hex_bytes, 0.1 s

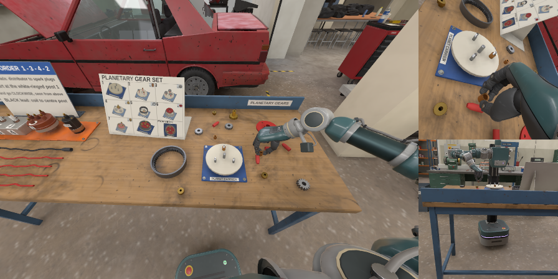R 214 462 346, 0 100 0, -92 0 38, 5, tips 15 35 124, 25 58 126, 6 53 125, -10 43 56, -22 41 51. Base. Head -9 48. Camera 1390, 0 74 67, 100 0 0

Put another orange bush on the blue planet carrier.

87D90C7D28067FF826FFF800800800800800800800800800800800800800800800800800800800800
